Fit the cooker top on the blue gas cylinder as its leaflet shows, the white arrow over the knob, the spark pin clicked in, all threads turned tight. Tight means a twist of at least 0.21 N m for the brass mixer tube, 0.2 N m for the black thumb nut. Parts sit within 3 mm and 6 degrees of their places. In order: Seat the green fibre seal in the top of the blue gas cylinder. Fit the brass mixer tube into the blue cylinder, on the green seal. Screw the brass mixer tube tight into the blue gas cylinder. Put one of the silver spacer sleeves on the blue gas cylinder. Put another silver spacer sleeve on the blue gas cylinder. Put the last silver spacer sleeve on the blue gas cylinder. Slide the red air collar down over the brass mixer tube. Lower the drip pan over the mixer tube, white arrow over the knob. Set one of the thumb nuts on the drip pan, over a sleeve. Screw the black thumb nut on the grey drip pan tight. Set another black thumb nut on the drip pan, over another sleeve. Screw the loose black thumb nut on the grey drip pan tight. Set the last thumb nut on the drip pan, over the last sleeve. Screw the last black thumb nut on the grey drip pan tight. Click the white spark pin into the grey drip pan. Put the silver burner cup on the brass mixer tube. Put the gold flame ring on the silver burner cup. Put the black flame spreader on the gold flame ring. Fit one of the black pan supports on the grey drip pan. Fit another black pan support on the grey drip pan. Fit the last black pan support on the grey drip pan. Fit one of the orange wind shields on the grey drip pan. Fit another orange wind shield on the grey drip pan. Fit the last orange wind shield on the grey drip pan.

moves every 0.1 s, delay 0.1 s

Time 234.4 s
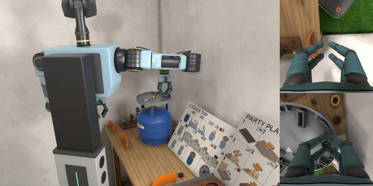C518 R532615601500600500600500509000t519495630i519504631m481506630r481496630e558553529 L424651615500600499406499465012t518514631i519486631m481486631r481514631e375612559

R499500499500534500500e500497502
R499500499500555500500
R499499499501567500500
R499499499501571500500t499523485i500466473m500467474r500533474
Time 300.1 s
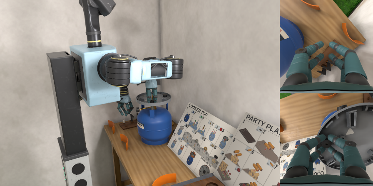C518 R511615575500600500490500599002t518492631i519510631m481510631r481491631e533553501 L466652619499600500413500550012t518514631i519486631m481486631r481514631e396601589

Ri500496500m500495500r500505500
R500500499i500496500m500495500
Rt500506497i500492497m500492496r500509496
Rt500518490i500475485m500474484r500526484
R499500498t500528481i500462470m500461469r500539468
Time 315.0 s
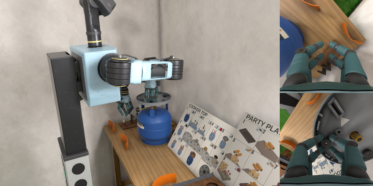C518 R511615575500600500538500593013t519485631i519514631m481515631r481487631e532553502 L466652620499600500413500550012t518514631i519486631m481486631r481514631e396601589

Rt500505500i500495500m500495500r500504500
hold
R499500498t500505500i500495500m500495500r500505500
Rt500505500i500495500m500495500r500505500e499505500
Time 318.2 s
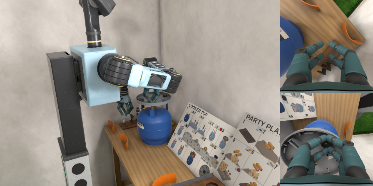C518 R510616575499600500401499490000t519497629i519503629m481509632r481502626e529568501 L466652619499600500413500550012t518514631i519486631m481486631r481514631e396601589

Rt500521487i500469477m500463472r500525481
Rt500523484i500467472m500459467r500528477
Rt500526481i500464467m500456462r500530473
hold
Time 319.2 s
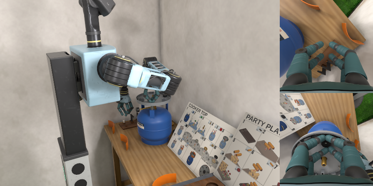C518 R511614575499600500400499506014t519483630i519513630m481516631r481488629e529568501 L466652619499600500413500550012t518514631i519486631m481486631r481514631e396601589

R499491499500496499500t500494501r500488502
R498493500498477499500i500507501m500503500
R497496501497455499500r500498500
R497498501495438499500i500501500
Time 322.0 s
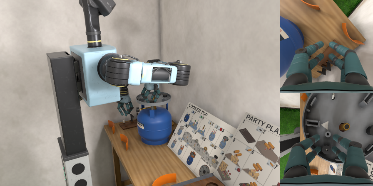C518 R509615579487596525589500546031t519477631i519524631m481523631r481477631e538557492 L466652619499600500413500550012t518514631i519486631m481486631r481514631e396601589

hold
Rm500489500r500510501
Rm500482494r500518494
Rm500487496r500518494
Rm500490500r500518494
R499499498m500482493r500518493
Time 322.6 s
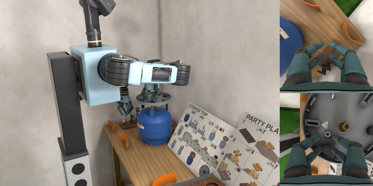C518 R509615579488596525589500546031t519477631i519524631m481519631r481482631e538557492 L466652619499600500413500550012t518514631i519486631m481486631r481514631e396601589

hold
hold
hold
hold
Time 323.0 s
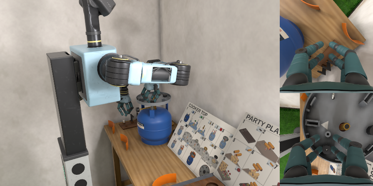C518 R509615579488596525589500546031t519477631i519524631m481519632r481483631e538557492 L466652619499600500413500550012t518514631i519486631m481486631r481514631e396601589

R501499499500515500500
R503499500500531500500
R505499500500544500500
R506499499500548500500
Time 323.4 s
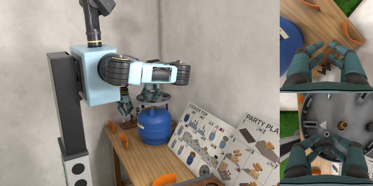C518 R509615579493596526596500528031t519477631i519524631m481519631r481483631e538557492 L466652619499600500413500550012t518514631i519486631m481486631r481514631e396601589

R506499498501549500500
R506499498501549500500
R506499497501549500500
R506499497500550500500e492505512
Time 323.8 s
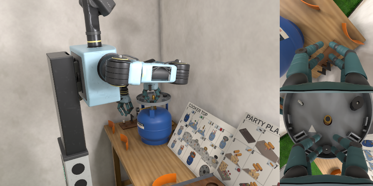C518 R511615579505596527598500480031t519477631i519524631m481519631r481483631e537556493 L466652619499600500413500550012t518514631i519486631m481486631r481514631e396601589

R505499496500550500500
R505499496500547500500
R503499496500534500500
R501499496500519500500
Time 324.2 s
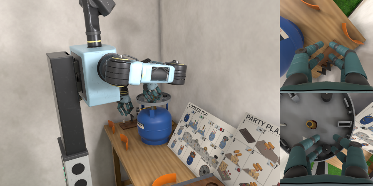C518 R514615578520596519569500428031t519477631i519524631m481519631r481482631e534558498 L466652620499600500413500550012t518514631i519486631m481486631r481514631e396601589

R498499496
hold
hold
R497499497500500500500
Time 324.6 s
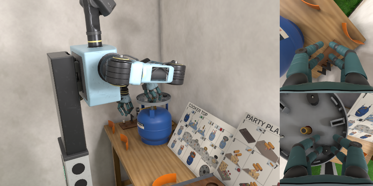C518 R515615578522596517560500420031t519477631i519524631m481518631r481483631e534558499 L466652620499600500413500550012t518514631i519486631m481486631r481514631e396601589

hold
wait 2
R498499495500514500500
R499499494500526500500
R499499494500526500500
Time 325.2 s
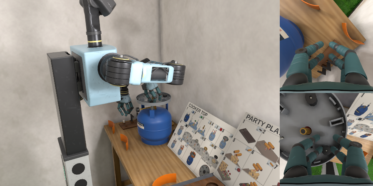C518 R515615578524596514551500414031t519477631i519524631m481518631r481483631e533558500 L466652620499600500413500550012t518514631i519486631m481486631r481514631e396601589

hold
hold
hold
hold
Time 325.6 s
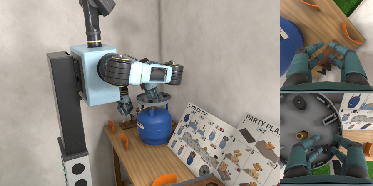C518 R515615577526596511539500408031t519477631i519524631m481518631r481483631e532559501 L466652619499600500413500550012t518514631i519486631m481486631r481514631e396601589

hold
Rm500505500r500493500
Rm500508500r500489500
Rm500510500r500489499
Rm500510500r500494500
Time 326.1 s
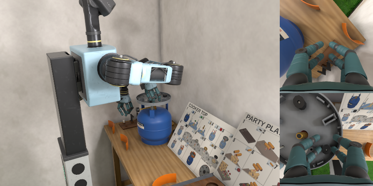C518 R515615577526596511539500408031t519477631i519524631m481521631r481475631e532559501 L466652619499600500413500550012t518514631i519486631m481486631r481514631e396601589

Rm500510501r500502500
Rr500506501
Rm500508503r500508501
Rm500505503r500504500
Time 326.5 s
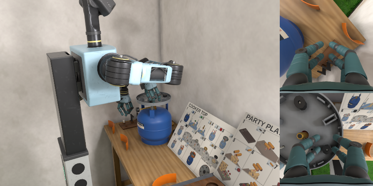C518 R515615577526596511538500408031t519477631i519524631m481522630r481478631e532559501 L466652620499600500413500550012t518514631i519486631m481486631r481514631e396601589

Rm500502503r500501500
Rm500502503r500499500
Rm500502502
Rm500502501r500499500
Rm500503500
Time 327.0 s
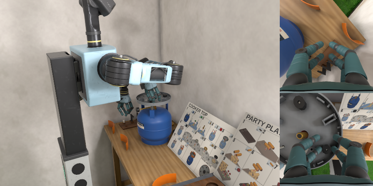C518 R515615577526596510538500408031t519477631i519524631m481520632r481479631e532559501 L466652619499600500413500550012t518514631i519486631m481486631r481514631e396601589

Rm500504498
R499498498m500503498r500498500
R499494498m500504499
R499490498
R499489498m500504500
R498491499500488500500m500502500
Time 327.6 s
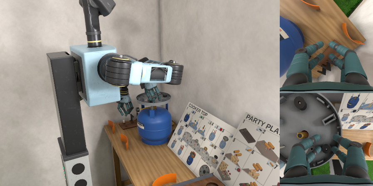C518 R515613577526596511539500408031t519477631i519524631m481523631r481477631e532558501 L466652619499600500413500550012t518514631i519486631m481486631r481514631e396601589

R496494500500466500500m500500501
R494497501500445500500
R492499500500433501500m500499500
R492499500500429501500
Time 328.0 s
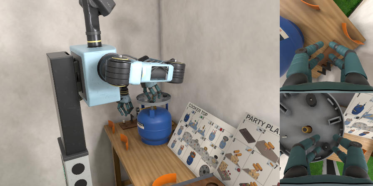C518 R514611577522596517564500423031t519477631i519524631m481524631r481477631e534556498 L466652620499600500413500550012t518514631i519486631m481486631r481514631e396601589

R492499501500428500500e509502483
R492499502500427500500
R492499503500427500500
R494501502500440501500
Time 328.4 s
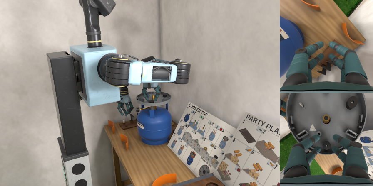C518 R510611578499596527600500503031t519477631i519524631m481523631r481477631e538556492 L466652619499600500413500550012t518514631i519486631m481486631r481514631e396601589

R496504501501462501500
R497506500501482500500
R499507499
R499507498
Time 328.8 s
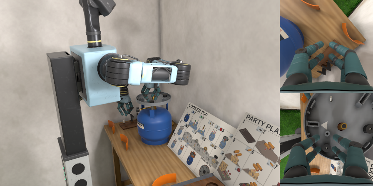C518 R509612579487596524589500545031t519477631i519524631m481523631r481477631e538556492 L466652620499600500413500550012t518514631i519486631m481486631r481514631e396601589

R499506498500500500500
hold
R500502499
hold
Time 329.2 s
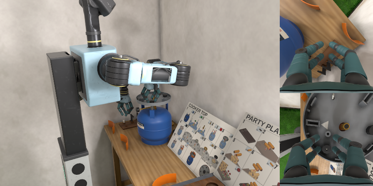C518 R509614579487596524589500546031t519477631i519524631m481523631r481477631e538558492 L466652619499600500413500550012t518514631i519486631m481486631r481514631e396601589

hold
hold
Rm500492500r500508500
Rm500483495r500517495
Rm500482494r500518494
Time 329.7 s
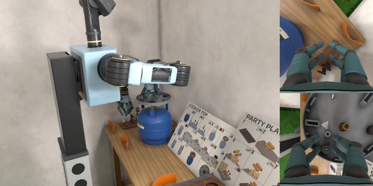C518 R509615579487596524589500546031t519477631i519524631m481520631r481480631e538558492 L466652619499600500413500550012t518514631i519486631m481486631r481514631e396601589

Rm500492500r500518493
Rm500482493
hold
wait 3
R501499499500515500500
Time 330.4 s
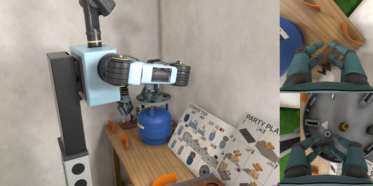C518 R509615579487596524589500546031t519477631i519524631m481518631r481482631e538558492 L466652619499600500413500550012t518514631i519486631m481486631r481514631e396601589

R503499499500530500500
R504499499500542500500
R505499499500546500500
R505499499501547500500
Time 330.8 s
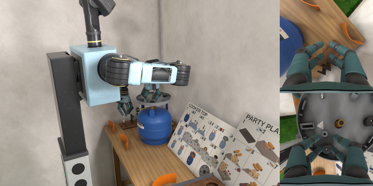C518 R510615579495596527599500516031t519477631i519524631m481518631r481482631e538557492 L466652619499600500413500550012t518514631i519486631m481486631r481514631e396601589

R505499499501545500500
R504499497500533500500
hold
hold
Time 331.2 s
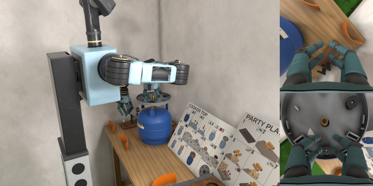C518 R512615580508596526596501471031t519477631i519524631m481519631r481483631e537557494 L466652620499600500413500550012t518514631i519486631m481486631r481514631e396601589

hold
hold
hold
R501499496500514500500
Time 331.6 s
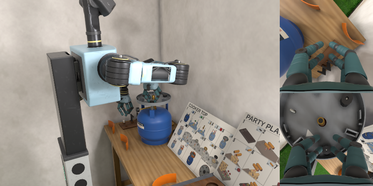C518 R512614579508596526595500468031t519477631i519524631m481518631r481483631e537557494 L466652620499600500413500550012t518514631i519486631m481486631r481514631e396601589

R502499496500526500500
R502499496500526500500
R501500497500516500500
hold
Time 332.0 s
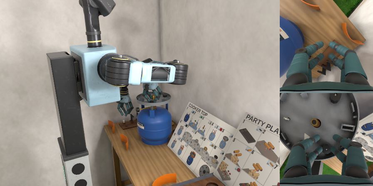C518 R513614579514596524585500447031t519477631i519524631m481518631r481482631e536557495 L466652619499600500413500550012t518514631i519486631m481486631r481514631e396601589

hold
hold
R500499498500507500500
R501499497500512500500
R501499497500512500500
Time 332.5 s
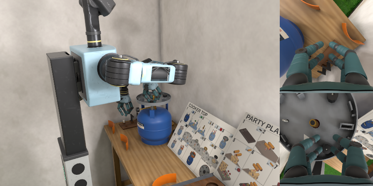C518 R513615579515596523583501444031t519477631i519524631m481518631r481482631e536557496 L466652619499600500413500550012t518514631i519486631m481486631r481514631e396601589

hold
hold
hold
hold
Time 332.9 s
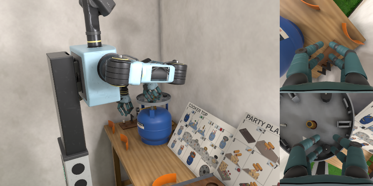C518 R513614578517596521577500436031t519477631i519524631m481518631r481482631e535557496 L466652619499600500413500550012t518514631i519486631m481486631r481514631e396601589

Rm500507500r500491500
Rm500511500r500489500
Rm500511499r500490499
Rm500507500r500493500
Rm500499500r500501500
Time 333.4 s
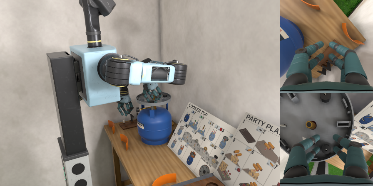C518 R514614578517596521577500436031t519477631i519524631m481528631r481473631e535557497 L466652619499600500413500550012t518514631i519486631m481486631r481514631e396601589

Rm500496501r500503501
R499500499r500504500
Rr500503500
hold
